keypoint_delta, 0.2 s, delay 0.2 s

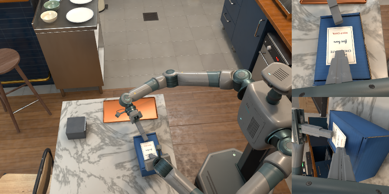R -13 1332 846, 46 41 -79, -10 91 41, 0. L 17 1338 737, -21 73 65, 95 0 32, 0. Base. Camera 1439, -1 75 66, 100 1 0

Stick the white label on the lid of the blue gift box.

R513480446497535516496531522 L500503498501502498501502498 B500500500
